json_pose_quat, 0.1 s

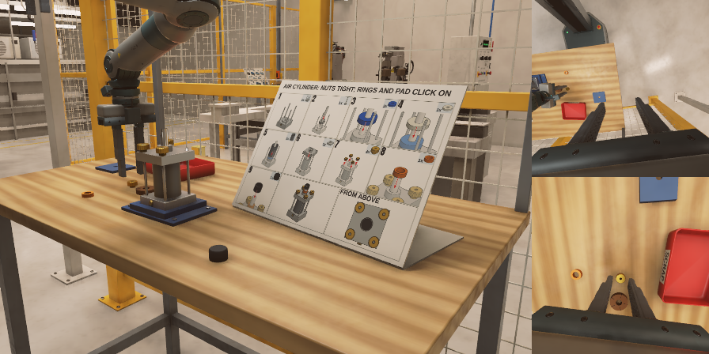R 554 -5 884, -1 -1 -100, 98 -22 -1, 36. L 560 384 1295, -1 -1 -100, -1 100 -1, 70. Base. Camera -100 -953 1140, 76 60 -24, 62 -79 -1
{"right": {"position": [0.554, -0.005, 0.884], "rotation": [0.000, -0.780, -0.626, 0.006], "gripper": 0.036}, "left": {"position": [0.560, 0.384, 1.295], "rotation": [0.003, 0.004, -1.000, 0.003], "gripper": 0.070}, "base": [0.000, 0.000, 0.000]}

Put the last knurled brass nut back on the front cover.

{"right": {"position": [0.555, -0.003, 0.882], "rotation": [-0.002, -0.763, -0.646, 0.001]}, "left": {"position": [0.560, 0.383, 1.296], "rotation": [0.003, 0.004, -1.000, 0.002]}}
